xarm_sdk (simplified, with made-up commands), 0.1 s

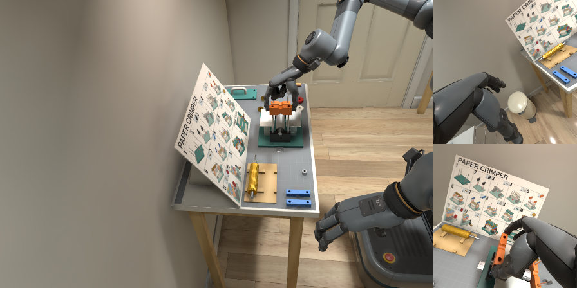R 598 -48 964, 4 31 -95, 98 -19 -2, 45, tips 16 5 123, 27 87 125, 6 45 63, -14 42 56. L 479 427 998, 0 0 -100, -100 -1 0, 96, tips 17 13 122, 29 -106 123, 6 -107 125, -18 -107 121. Base. Camera 641 777 1609, 17 -70 -69, -99 -10 -14
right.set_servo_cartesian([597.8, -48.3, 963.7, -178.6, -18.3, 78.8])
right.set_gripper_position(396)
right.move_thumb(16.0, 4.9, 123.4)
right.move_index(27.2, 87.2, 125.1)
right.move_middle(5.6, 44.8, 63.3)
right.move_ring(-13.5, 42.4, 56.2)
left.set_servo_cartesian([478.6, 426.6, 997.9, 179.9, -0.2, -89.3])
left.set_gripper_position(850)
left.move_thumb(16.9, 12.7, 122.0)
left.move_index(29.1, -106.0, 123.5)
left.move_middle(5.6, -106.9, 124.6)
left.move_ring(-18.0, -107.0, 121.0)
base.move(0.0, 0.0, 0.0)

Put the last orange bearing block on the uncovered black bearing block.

right.set_servo_cartesian([598.0, -48.2, 959.5, -178.5, -18.3, 78.8])
right.set_gripper_position(259)
right.move_thumb(18.3, 19.7, 123.3)
right.move_index(26.3, 73.5, 123.9)
right.move_middle(5.6, 44.9, 63.3)
right.move_ring(-13.4, 42.4, 56.2)
left.set_servo_cartesian([478.4, 426.5, 997.8, 179.9, -0.3, -89.3])
base.move(0.1, 0.0, 0.0)
